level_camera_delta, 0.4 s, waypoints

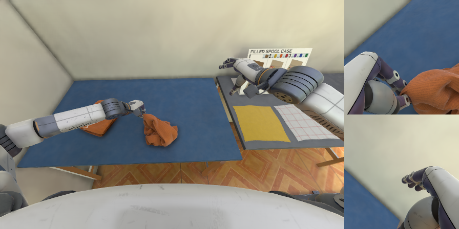R 226 317 404, -17 87 47, -30 -50 81, 96, tips 15 -12 123, 21 106 124, 4 106 125, -13 107 122, -28 104 102. L -166 568 403, 19 98 2, -30 8 -95, 0, tips 15 -36 125, 21 -50 125, 7 -47 126, -12 -47 122, -28 -87 110. Base. Head 0 54. Camera 670, 0 81 58, 100 0 0

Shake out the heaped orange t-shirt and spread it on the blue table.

R500500500t500500500i500500500r500500500l500500500 L507442505507504498500t504464482i498520491m498509495r500499500l500497499 B500500500 E501500
